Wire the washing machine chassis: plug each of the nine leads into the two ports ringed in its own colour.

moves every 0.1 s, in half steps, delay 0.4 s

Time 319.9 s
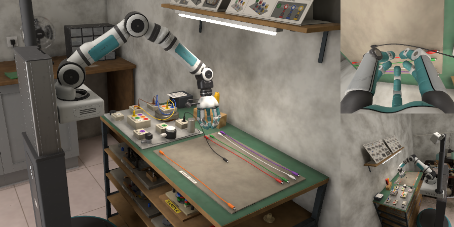C523 R552674629514596474560512579027t500479647i521493647m513517647r487518647l479493646e462554627

R539530416498424518500
R533546429498434514500
R518560455499452510500
R506550481500472506500
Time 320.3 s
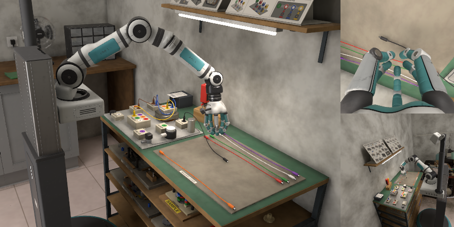C523 R560675614511597480507520598027t500479647i521493647m513517647r487518647l479493646e467559618

R499524496499488502500
hold
hold
R497498501
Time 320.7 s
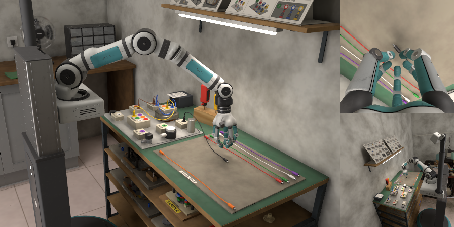C523 R567684600508598484460518590027t500479647i521493647m513517647r487518647l479493646e473571611

hold
hold
R497498503
hold
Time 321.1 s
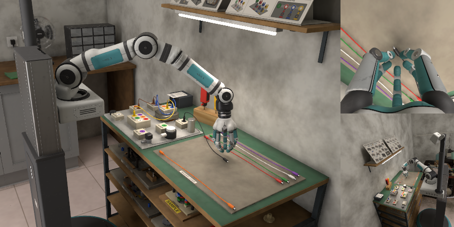C523 R567688599508598484455518588027t500479647i521493647m513517647r487518647l479493646e474573610

hold
hold
R497518501500498500500
R499538502
R499542502500498500500
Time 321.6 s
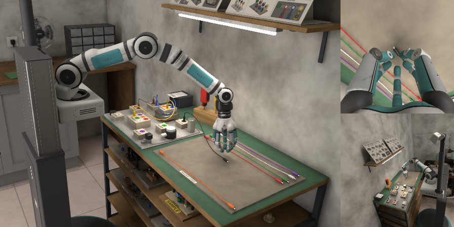C523 R567688599508598484456518588027t500479647i521493647m513517647r487518647l479493646e474573611

R500532500
R497524501
R496518501
R498510499
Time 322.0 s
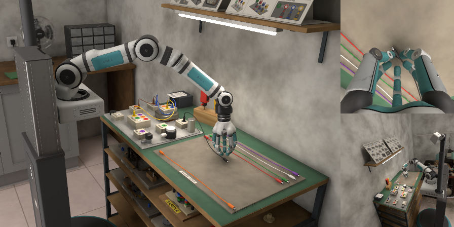C523 R567693600508598484455518587027t500479647i521493647m513517647r487518647l479493646e475576611

R498504499
R499502497
R499502496
R500502494
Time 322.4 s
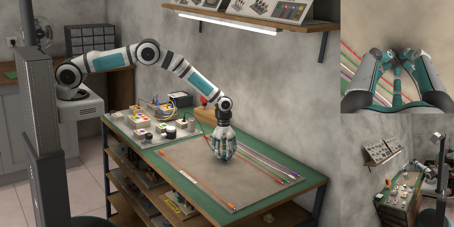C523 R567698600508598484454518587027t500478647i521493647m513517647r487518647l479493646e477580611

R501502492t500498501
Rt500497501
hold
Rt500497501
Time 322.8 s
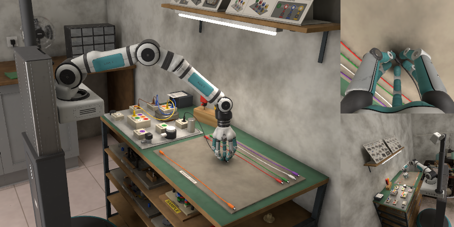C523 R567699599508598484454518587026t500480646i521493647m513517647r487518647l479493646e477581610

hold
Rt500498502
Rt500498501i499500500m499499500r501499500
R497500497i496501500m497496500r503496500l504502500
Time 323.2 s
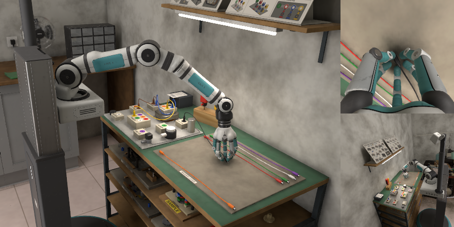C523 R568699598508598484454518587027t500479646i521493647m513517647r487518647l479493646e477581610

R497500495t500499500i495502500
R500500494i495502500m497496500r503495500l504502500
Ri495502500m497496500r503495500l505501500
R499498496i495502500m498498500r501499500l505501500
Ri495502500m500500499l505501500
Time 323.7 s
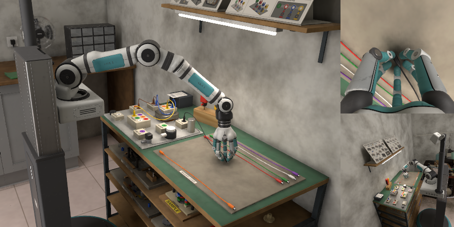C523 R568699598508598484454518587026t500478647i520493647m512516647r488517647l480493646e477581610

R499496497i494502500r500500499l505502500
R498494499i494502499l505502500
R498492499t500503499i494502497m497496498r504495497l505502498
R498490499t500517491i476507482m485480485r516478484l523508483
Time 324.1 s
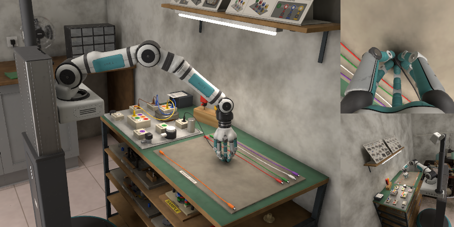C523 R568699598508598484454518587021t500477647i514496647m510513648r490513648l485495647e477582609

R498488499t500529481i462512463m477468468r525466466l537512464
R498484499t500530476i457514451m474465457r527464455l542514452
R497478501t500523482i457516452m475468460r527466457l542516453
R497472501t500520484l540516455
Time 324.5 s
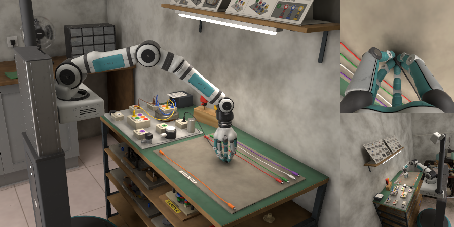C523 R568699597508598484454518587022t500478647i511497648m510514646r489514647l488496648e477581609

R497464501t500519485m475471462r526468459
R498458499
R498468499
R498486499
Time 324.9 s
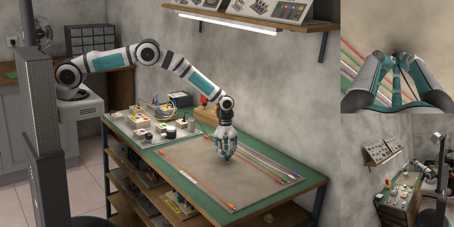C523 R568696597508598484454518587003t500492639i509495646m508506643r492507644l491495645e477579609

Rm475470462
hold
R497496501
R488472517501502498500
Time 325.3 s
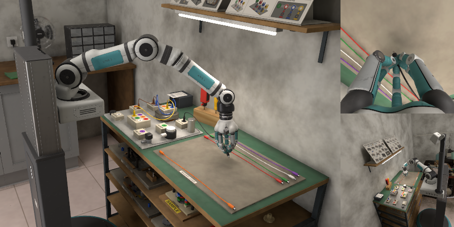C523 R568689597508598484454518587003t500492639i509495646m508506643r492507644l491495645e475575609

R479442540501506498500
R469414557501518496500
R461404569504530495500
R455400574509540492500
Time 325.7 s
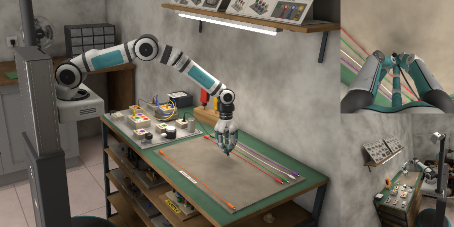C523 R568689597508598484454518587003t500492639i509495646m508506643r492507644l491495645e475575609

R452402577513546492500
R445406579516552490500
R440412582520556490500
R433420584522560490500
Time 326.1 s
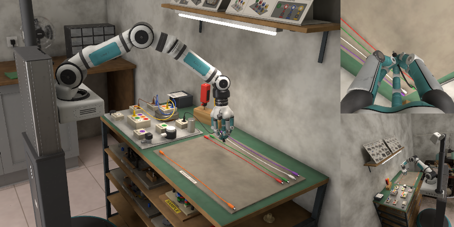C523 R563673608509598484466518592003t500492639i509495646m508506643r492507644l491495645e468561614

R429426584523564493500
R425434585523566495500
R422438586525568495500
R416446585524570497500
